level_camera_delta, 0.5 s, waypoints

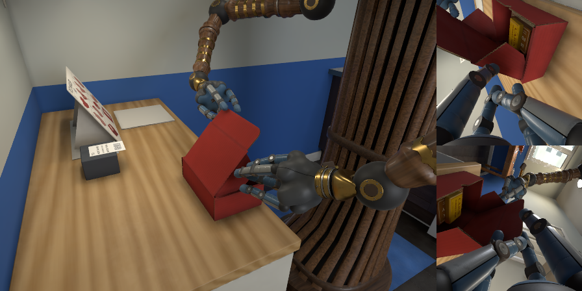R 32 313 823, 38 13 -92, -35 -89 -27, 0, tips 0 28 161, 32 5 190, -2 37 191, -32 3 190. L 91 382 549, -65 41 64, 68 69 25, 0, tips 0 -27 161, 32 -5 189, -1 -35 190, -25 -3 188. Base. Camera 1382, 1 46 89, 100 -1 0

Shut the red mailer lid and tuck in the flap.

R500525505475491562500t500501499i499500500m502490498r500501500 L480495485500512490500t500496496i500500500m500502499r492500501 B500500500
